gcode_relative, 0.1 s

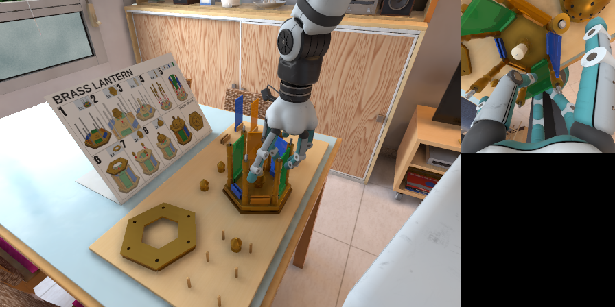R 432 -63 136, 1 3 -100, -94 -35 -2, 15, tips 0 -15 147, 102 -33 138, 10 12 147, -9 12 147, -101 -33 138. Camera 146 329 488, 63 -52 -58, -64 -77 -1

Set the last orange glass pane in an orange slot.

G91 G1 X0.0 Y-0.1 Z4.5 A0.0 B0.0 C0.0 S15.7
M100 (index) 2.0 -0.9 -1.9
M100 (little) -1.3 -0.1 -1.0
